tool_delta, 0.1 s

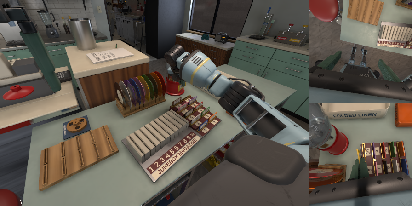R 158 376 651, 33 88 34, 73 -1 -69, 3. L -193 89 131, 0 100 0, 85 0 53, 110. Base. Head -32 38. Camera 555, 0 62 79, 100 0 0

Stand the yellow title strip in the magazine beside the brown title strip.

R522512535495501510497 L500500500 B500500500
